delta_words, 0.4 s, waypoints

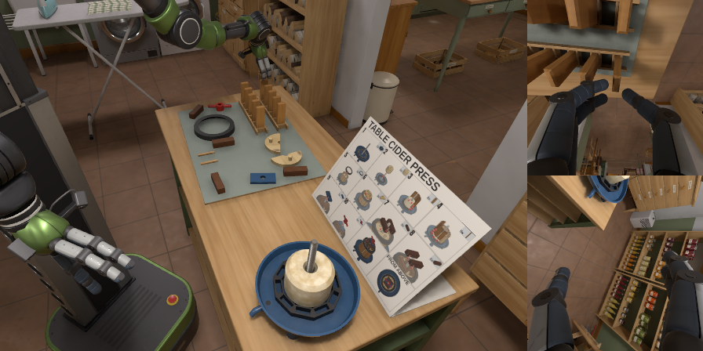R -248 486 294, 72 64 -28, 59 -77 -23, 126, tips 0 -75 146, 12 74 147, -12 74 147. L 7 632 1327, 20 98 6, -32 1 95, 19, tips 0 18 145, 12 -18 147, -12 -18 147. Base. Camera 773, 0 67 74, 100 -1 0

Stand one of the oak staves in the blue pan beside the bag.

R right 0t500500500i500500500m500500500 L right 1 down 2 near 1 tipaway 0 open 1t500500500i500500500m500500500 B500500500
